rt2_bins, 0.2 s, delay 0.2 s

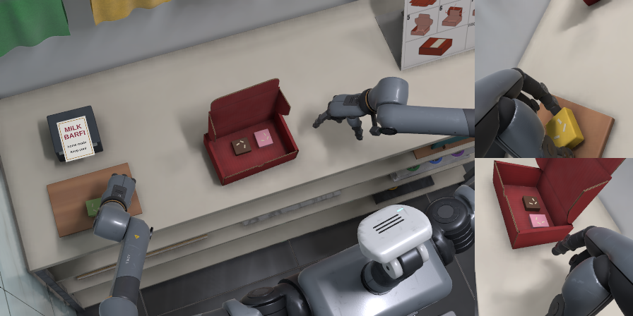R 459 -201 112, -19 2 -98, 75 65 -13, 71, tips 17 -12 122, 29 106 123, 6 44 75, -13 40 67. L 541 385 30, 20 12 -97, -78 62 -8, 27, tips 15 -13 123, 26 -70 125, 6 -44 67, -13 -41 59. Base. Camera -21 435 1779, 29 -20 -94, -42 -91 6

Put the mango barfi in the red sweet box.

0 128 128 128 128 128 128 67 128 128 128 128 128 128 128 128 128 128 128 128 123 106 146 128 129 110 222 128 128 128 128 128 128 128 128 129 128 128 129 128 128 128
